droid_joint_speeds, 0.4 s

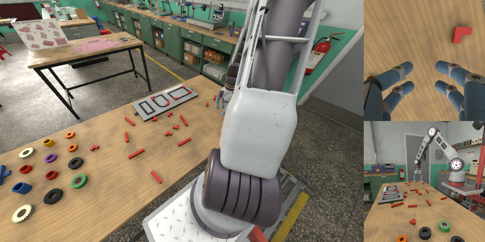R joints 52 33 116 3 31 148, 584 -382 62, 1 2 -100, -93 38 0, 35, tips 18 -25 146, 18 26 146, -18 25 146, -18 -26 146. Torso joints 424. Base. Head -36 47. Camera 270 143 574, 55 -40 -74, -59 -81 0

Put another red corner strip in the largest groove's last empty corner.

[0.29, 0.01, 0.21, 0.03, -0.20, -0.14, 0.72, 0.000, 0.000, 0.000, 0.000, 0.000, 0.000, 0.000, 0.000, 0.000, 0.000, 0.000, 0.000, 0.000, 0.000, 0.000, 0.000, 0.00, 0.00]
